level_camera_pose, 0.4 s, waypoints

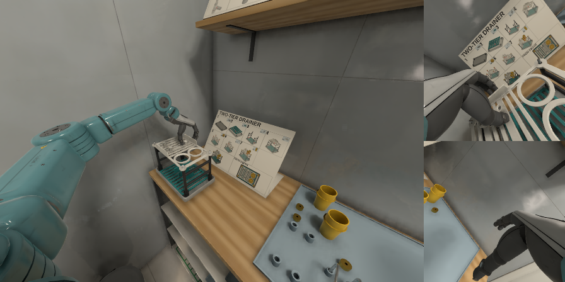R 540 276 44, 27 94 21, 51 -33 80, 96, tips 15 -12 123, 24 105 124, 6 106 125. L -111 324 587, -1 100 -1, -72 -1 -70, 54, tips 15 -12 125, 23 -81 125, 6 -81 125. Base. Head 34 29. Camera 508, 0 49 87, 100 0 0
R635569261527594521551467580096t500500500i500500500m500500500 L472581397499600499428499430054t500500500i500500500m500500500 B500500500 E500500

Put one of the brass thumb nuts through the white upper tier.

Ri499500500 L472579397499600499428499430054
